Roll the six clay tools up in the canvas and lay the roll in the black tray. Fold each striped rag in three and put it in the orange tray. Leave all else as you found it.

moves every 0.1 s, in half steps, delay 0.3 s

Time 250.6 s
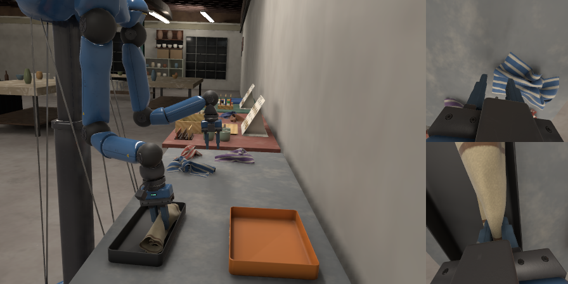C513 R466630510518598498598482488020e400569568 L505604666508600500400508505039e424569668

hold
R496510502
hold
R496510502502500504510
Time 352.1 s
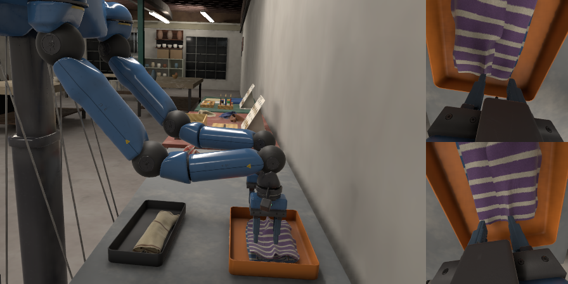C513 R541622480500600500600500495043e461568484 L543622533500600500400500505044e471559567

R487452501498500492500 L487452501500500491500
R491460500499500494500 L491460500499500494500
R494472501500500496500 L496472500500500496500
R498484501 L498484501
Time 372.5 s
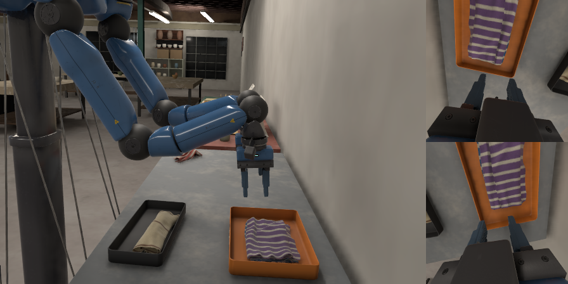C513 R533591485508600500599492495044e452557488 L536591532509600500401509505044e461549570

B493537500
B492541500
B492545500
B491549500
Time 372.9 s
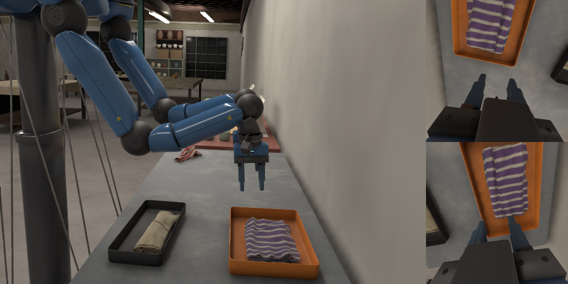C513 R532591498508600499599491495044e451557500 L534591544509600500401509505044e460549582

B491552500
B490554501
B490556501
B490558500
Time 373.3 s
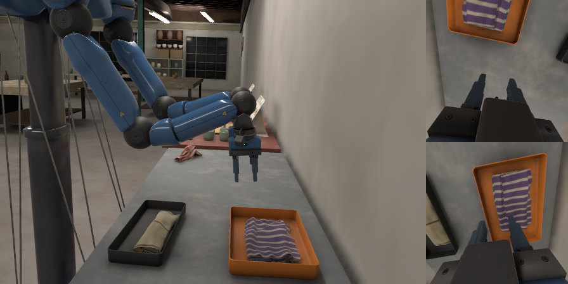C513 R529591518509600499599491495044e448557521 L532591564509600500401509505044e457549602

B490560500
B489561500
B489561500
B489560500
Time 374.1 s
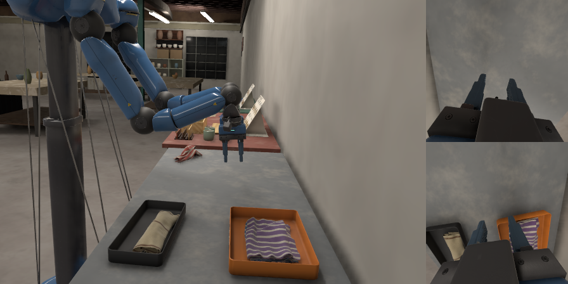C513 R523591571509600499600491495044e442557573 L525591618509600499401509505044e451549655

B491552501
B491548500
B492545500
B493541500
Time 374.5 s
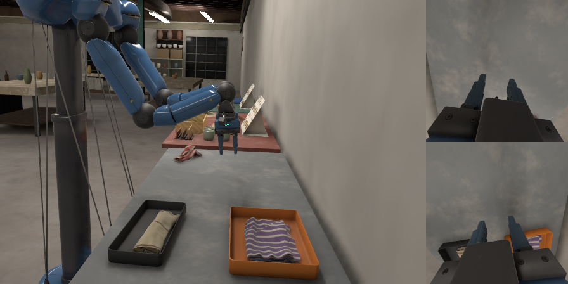C513 R519591597509600499599491495044e438557599 L522591644509600499401509505044e447549681

B493537500
B494533500
B495528500
B496522500
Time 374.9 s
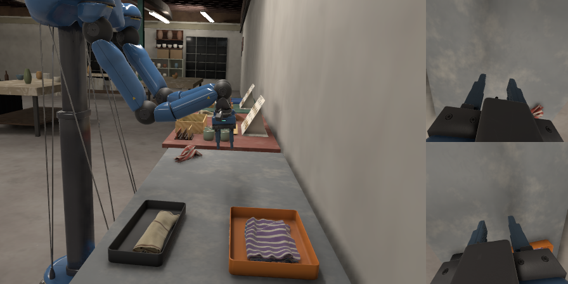C513 R517591618509600499600491495044e436557620 L519591665509600499401509505044e445549701

B497517500
B498512500
B499507500
hold
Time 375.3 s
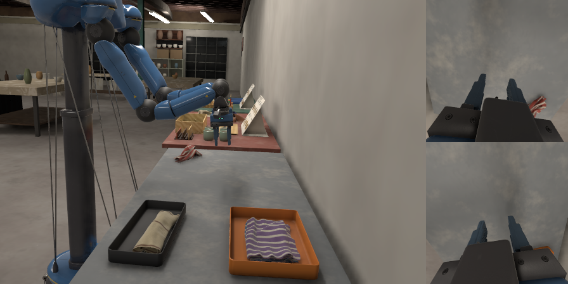C513 R515591631509600499600491495044e434557633 L518591678509600499401509505044e443549714

hold
hold
hold
hold
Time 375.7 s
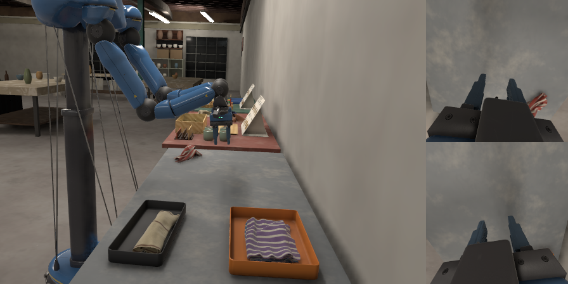C513 R515591635509600499600491495044e434557636 L517591681509600499401509505044e443549718

hold
R492502511500496500500 L492502511
R485504522500494500500 L484504520
R477508533500490500500 L474508531500502500500
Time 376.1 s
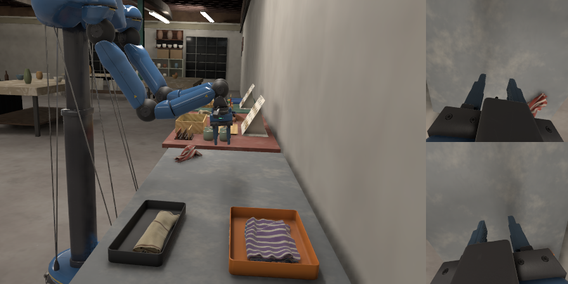C513 R515591634509600499600491495044e434557636 L517591680509600500401509505044e443549718

R471508543500486500500 L466510542
R463512557500482500500 L457512554500502500500
R459514566500480500500 L451514561
R455514568499480503500 L450516562500502500500
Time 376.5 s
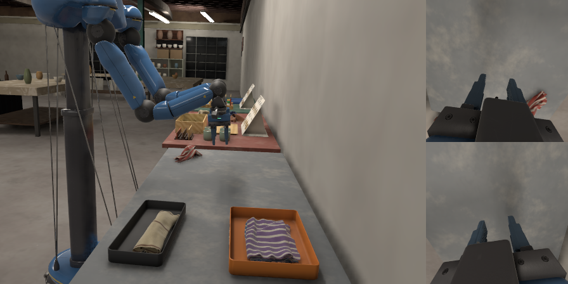C513 R512592639509600500600491500044e431558638 L514592685509600499401509506044e439553721

R455514568499478503500 L450516562
R457516567501478502500 L450516562500502500500
R456516565501480502500 L451516564
R454516566500480500500 L450516562500504500500
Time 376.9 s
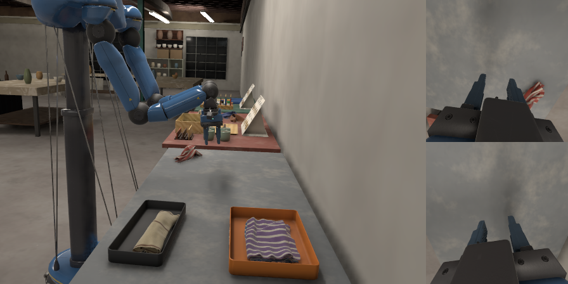C513 R503595652508600500599492514044e424562642 L504595698510600499401510507044e428561729

R455514568500478500500 L450516562
R457516567501478502500 L451516564503502501500
R457516567501480502500 L452514563503502501500
R456516565501480502500 L451516561500502500500
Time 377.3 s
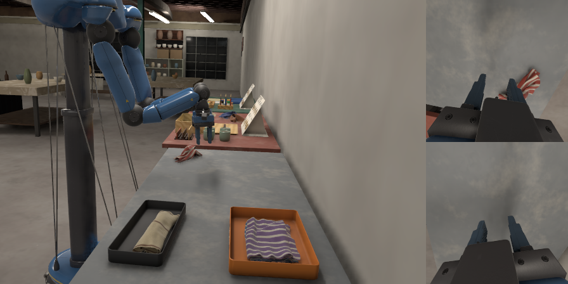C513 R494598667507600501595493530044e416564646 L493599711510599498401510509044e415566737

R457514567501478502500 L450516562500502500500
R455514568501478502500 L450516562
R456516565500480500500 L451516561502502499500
R461514558500482500500 L456514556
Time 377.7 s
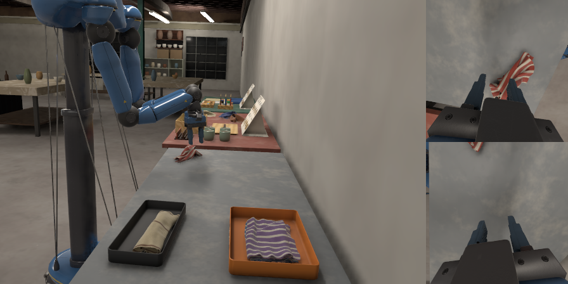C513 R484602682506600502589494545044e411566648 L482602725510599498401510511044e402569743

R466512551501484502500 L463512548500502500500
R473510542501486502500 L468510538
R478508535501488502500 L474508532
R483504528500492500500 L481506524
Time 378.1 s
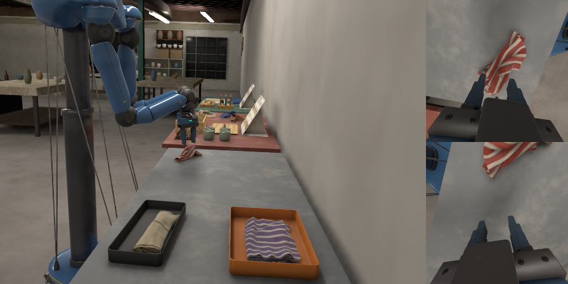C513 R474605697505600503581494559044e407566651 L471605739511599499401511512044e388570745

R487502518500494500500 L486504517501502502500
R493502508 L491502509
hold
hold
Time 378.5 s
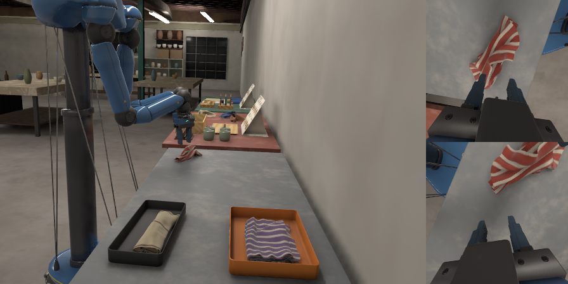C513 R469607705504600503575495566044e406566653 L465607746511599498401511513044e381569744

hold
hold
L497510495500498500495
L492522490500498500485
L487534484501498502500
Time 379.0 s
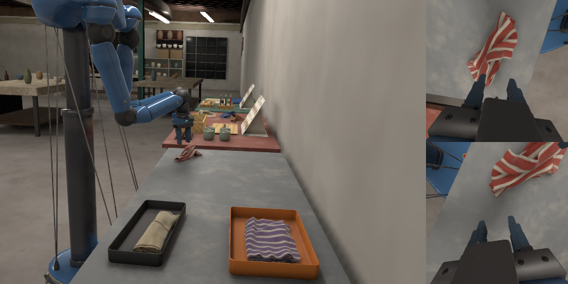C513 R468608706504600503574495567044e406566654 L464608747510600498401510514044e381569744

L484542479501496502476
L483548477501496502500
L483550477499496503494
L487552480499496503500
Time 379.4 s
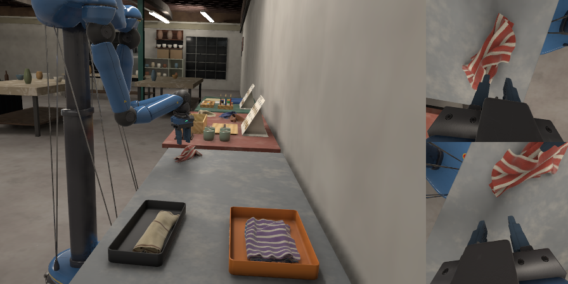C513 R468608706504600503574495567044e406566654 L462614745509600499401509512023e379569745

L491550484500498504500
L497544490500498504500
L504540495500500504500
L505534497500500504500
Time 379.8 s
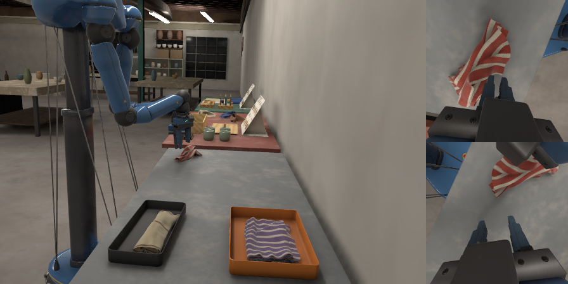C513 R468608706504600503574495567044e406566654 L459625740507600499401507509014e375568746

L504526498
L502518499499500503500
L502512499
L496506500
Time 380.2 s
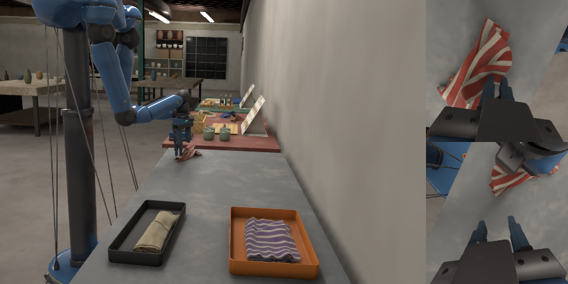C513 R468608706504600503574495567044e406566654 L460634739503600500400503509014e378569746

L488504502
L481504503501500502497
L475502505501500502496
L473502506500500500509
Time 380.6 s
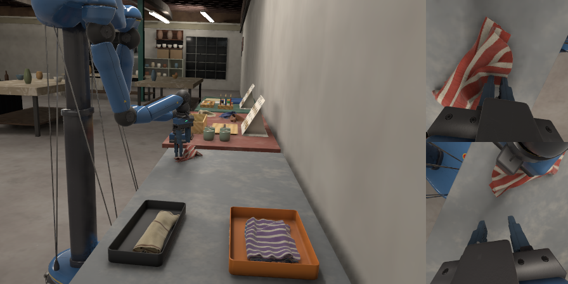C513 R468608706504600503574495567044e406566654 L459636739502600499400502509014e379569746

L473502506
L477502504
L483500502
L491496500
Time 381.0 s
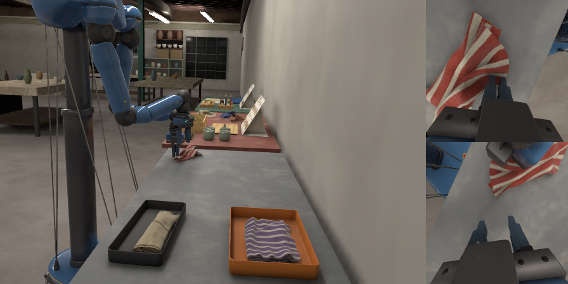C513 R468608706504600503574495567044e406566654 L455636740502600499400502508009e375568746

L500488500501500502516
L506480499
L511478499500500500514
L512482500
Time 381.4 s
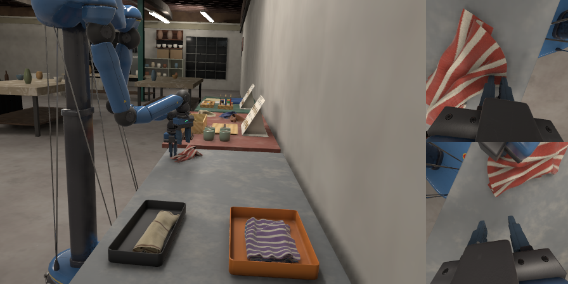C513 R468608706504600503574495567044e406566654 L452635740502600500400502508019e371567746

L512488500
hold
hold
hold
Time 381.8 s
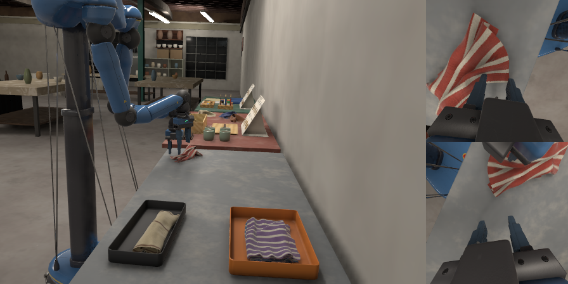C513 R468608706504600503574495567044e406566654 L454631740502600500400502508041e373568746

L497504499500492500500
L497506499500484500500
L498510501500480500500
L496512502500478500500
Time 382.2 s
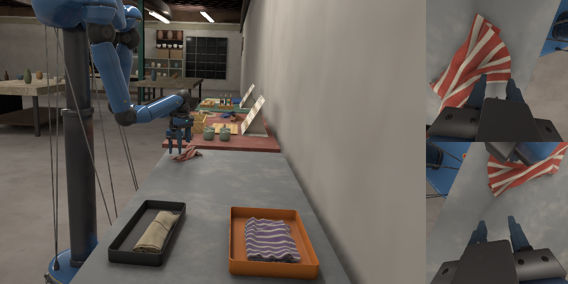C513 R468608706504600503574495567044e406566654 L455631740502600500400502508041e374568746

L497514499500482500500
L497516499500490500500
L500514500
L500508500
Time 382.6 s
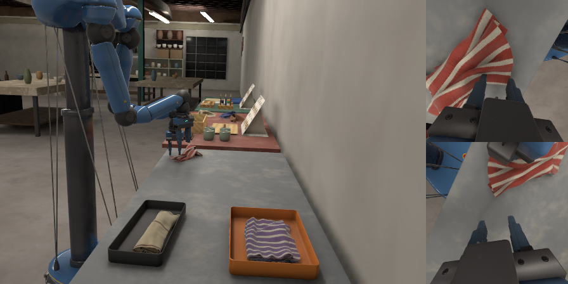C513 R468608706504600503574495567044e406566654 L454633740502600500400502492041e373568746

L500504500
hold
hold
L500502500500500500495
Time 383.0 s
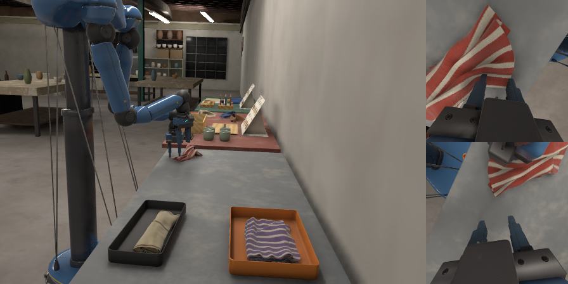C513 R468608706504600503574495567044e406566654 L454636740502600500401502490041e374568746

hold
L500502500500500500495
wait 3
L500502500500500500496
hold
